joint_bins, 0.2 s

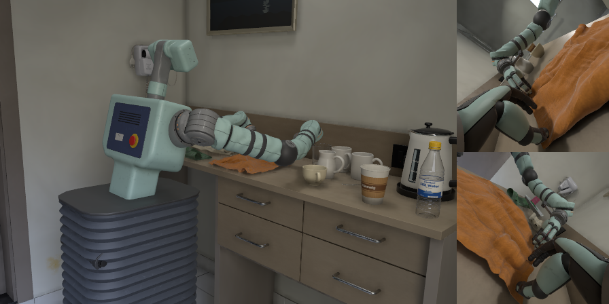R joints 72 42 -33 62 132 -89 -42, 642 -139 860, 8 27 -96, 3 96 27, 39, tips 13 14 104, 18 66 106, 3 65 105. L joints 81 28 -44 57 124 -76 -39, 641 -16 859, 7 -27 -96, 0 96 -27, 37, tips 13 -16 104, 18 -66 105, 4 -66 105. Torso joints 151. Base. Camera -781 -1291 1259, 68 71 -20, 73 -69 2

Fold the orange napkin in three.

128 128 128 128 128 128 128 130 128 128 128 128 128 128 128 128 128 126 131 130 130 130 125 127 139 128 128 128 128 128 128 128 128 128 128 128 128 128
